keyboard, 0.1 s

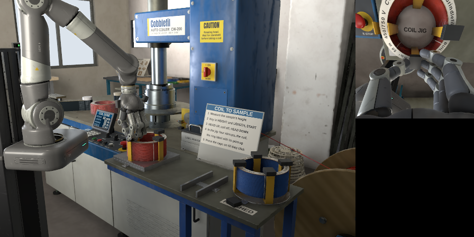R -194 366 1275, 3 100 -3, 73 -4 -68, 26, tips 0 -24 176, 30 21 177, 0 26 178, -30 19 177. Base. Camera 496, 0 23 97, 100 1 0

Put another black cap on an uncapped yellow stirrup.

> x15
